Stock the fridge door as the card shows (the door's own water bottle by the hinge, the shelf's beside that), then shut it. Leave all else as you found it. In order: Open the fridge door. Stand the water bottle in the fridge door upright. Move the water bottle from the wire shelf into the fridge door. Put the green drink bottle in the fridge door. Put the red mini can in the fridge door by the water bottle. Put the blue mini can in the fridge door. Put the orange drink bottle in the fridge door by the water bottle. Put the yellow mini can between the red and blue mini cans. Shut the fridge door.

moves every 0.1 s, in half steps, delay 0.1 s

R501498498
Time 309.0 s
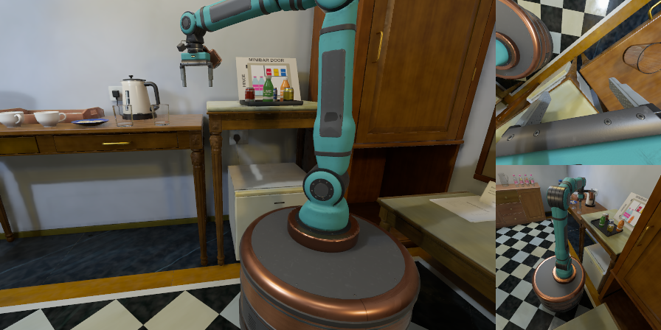C518 R450499521500600500403500523110

E510508
E535529
E569556
E599581
E615593
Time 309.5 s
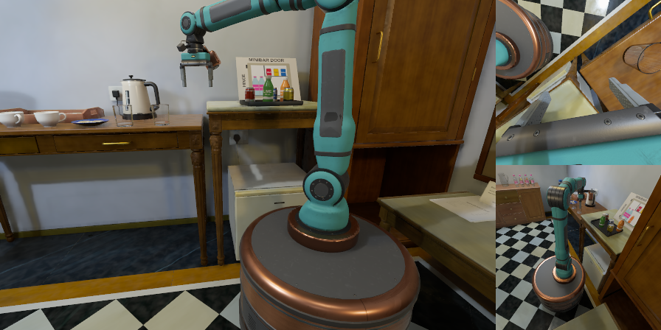C518 R450499521500600500403500523110

E610590
E586570
hold
hold
hold
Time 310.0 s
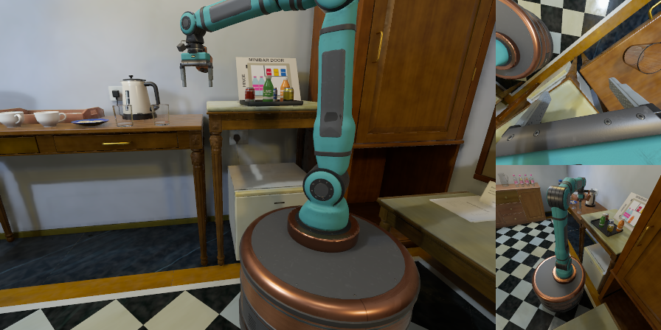C518 R450499521500600500403500523110

hold
hold
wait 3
B496502499
B490506497
B484509494
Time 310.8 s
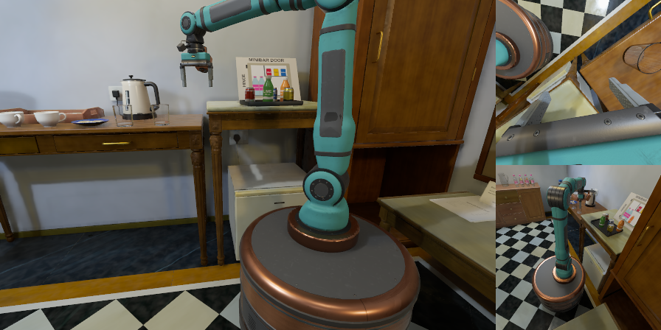C518 R449499520500600500403500524110

B479513492
B474516491
B468519489
B463521487
B458525485
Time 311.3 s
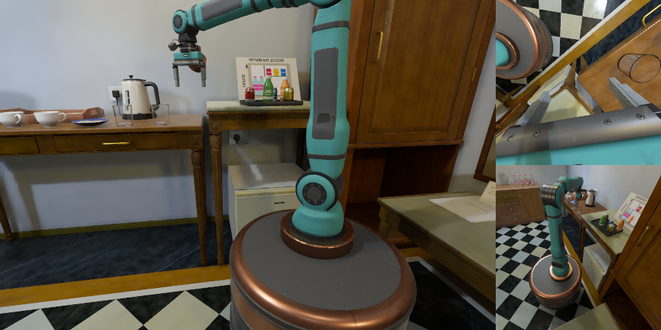C518 R441499513500600500404500527110

B454528484
B450530482
B446532481
B443534480
B440536479
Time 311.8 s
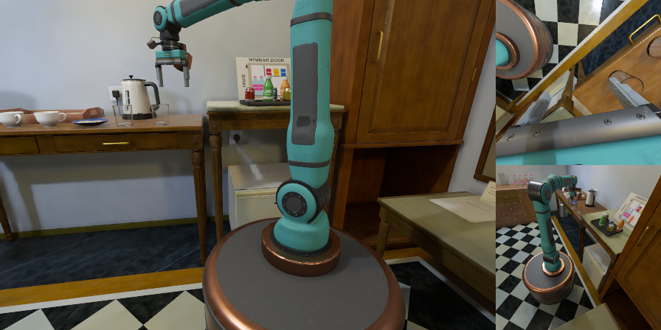C518 R426499500500600500405500533110

B438537478
B436538478
B435539477
B434540477
B434540476
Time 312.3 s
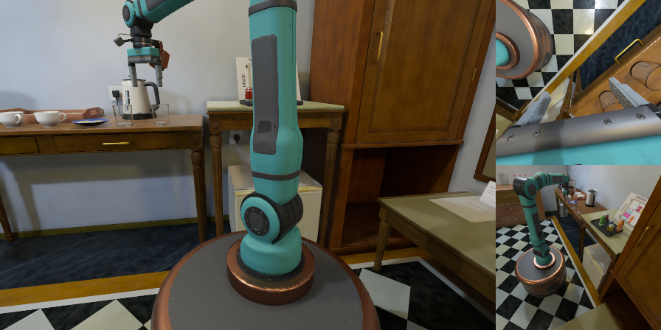C518 R404499485500600500408500540110

B434540477
B435540477
B436539478
B438538478
B440536478
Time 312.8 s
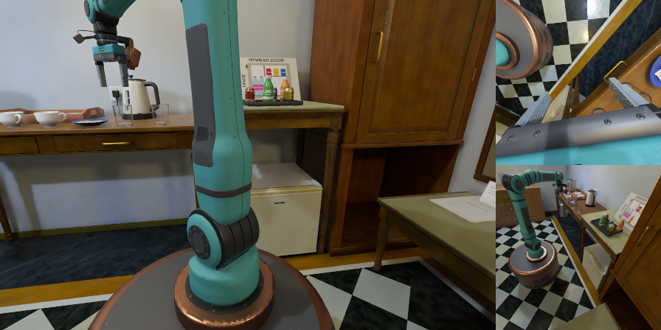C518 R380499471500600500412500547110

B443534479
B446532481
B449531483
B453528484
B457525485
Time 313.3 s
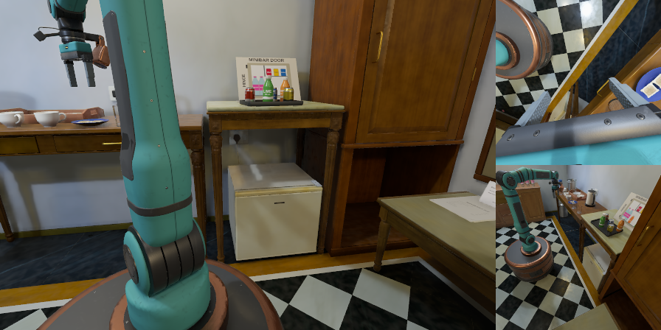C518 R360499461500600500416500554110

B462522486
B467520488
B472517490
B478513492
B483510494
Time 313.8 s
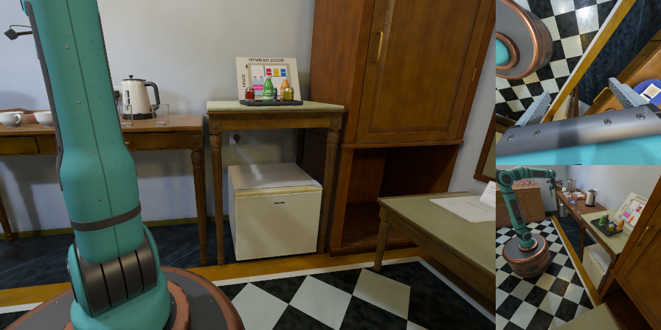C518 R347499456500600500418500557110

B489506496
B495503498
hold
hold
hold
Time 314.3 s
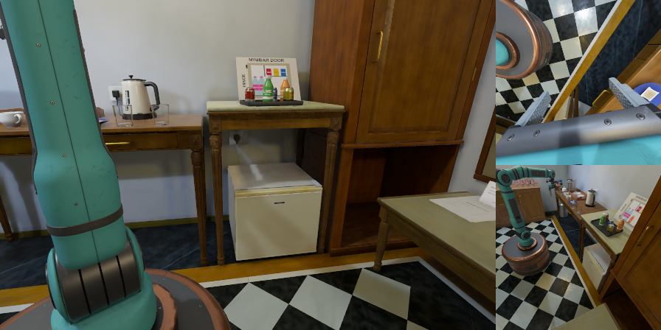C518 R344499455500600500419500558110

hold
R518510502498498501500
R540524508498494501500
R568540516497490502500
R586552518495488503500
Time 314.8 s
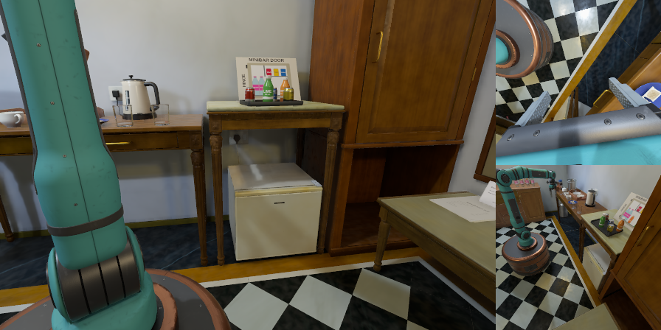C518 R350503457499600499417500556110

R598562521493488504500
R602566522493488504460
R603568523496488505460
R604568522496486505460
R604568522496486505460
